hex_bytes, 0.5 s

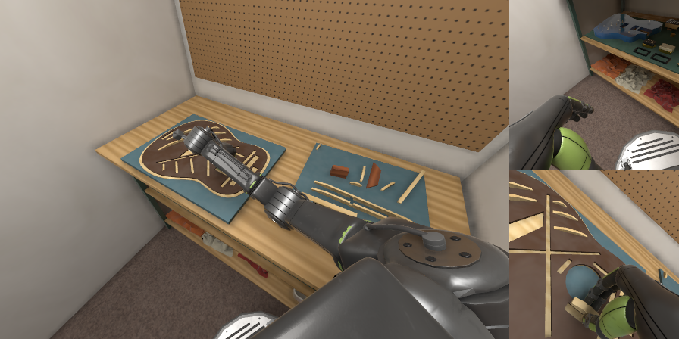R -125 515 526, -3 100 1, 43 0 90, 8, tips 15 34 125, 23 58 126, 6 56 126, -10 42 58, -22 41 52. L -254 661 -76, 37 92 11, 58 -14 -80, 96, tips 15 12 123, 21 -106 124, 4 -106 125, -13 -107 122, -28 -104 102. Base. Head -29 46. Camera 1434, 0 72 70, 100 0 0

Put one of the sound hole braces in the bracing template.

8237B78467F27E6838FFF800800800800800800800800800800800800800800800800800800800800800000800800800800800800800800800800800800800800800800800800800800
